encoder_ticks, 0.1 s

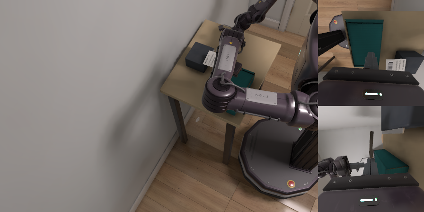R joints 71 66 -126 97 26 46 -29, 439 -151 963, 21 97 -14, -2 -13 -99, 0. L joints 102 12 -106 105 -71 8 76, 393 -22 1000, -1 -5 -100, 96 -29 0, 0. Torso joints 806. Base. Camera 271 695 2184, 28 -37 -88, -93 -33 -16
2858,2803,616,3150,2348,2572,1723,0,3205,2187,839,3244,1241,2137,2913,0,806,0,0,2048

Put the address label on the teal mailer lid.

2852,2842,643,3272,2228,2470,1619,0,3205,2187,839,3245,1241,2137,2913,0,805,0,0,2048
